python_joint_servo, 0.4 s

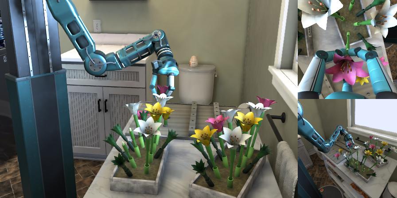R joints -52 19 97 -53 -97 -134, 423 232 198, 15 -28 -95, -95 23 -21, 8, tips 0 -12 150, 9 5 149, -12 7 151. Torso joints 793. Base. Camera 1206 -621 585, -67 67 -32, 71 71 0
arm.servo_j([-0.915, 0.338, 1.688, -0.928, -1.693, -2.344])
arm.gripper.move(0.008)
arm.move_thumb(0.000, -0.012, 0.150)
arm.move_index(0.009, 0.005, 0.149)
arm.move_middle(-0.012, 0.007, 0.151)
torso.move(0.793)
base.move(0.000, 0.000, 0.000)

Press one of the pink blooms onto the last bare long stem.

arm.servo_j([-0.906, 0.318, 1.679, -0.920, -1.662, -2.321])
arm.gripper.move(0.018)
arm.move_thumb(-0.001, 0.011, 0.135)
arm.move_index(-0.016, -0.008, 0.129)
arm.move_middle(0.019, -0.014, 0.122)
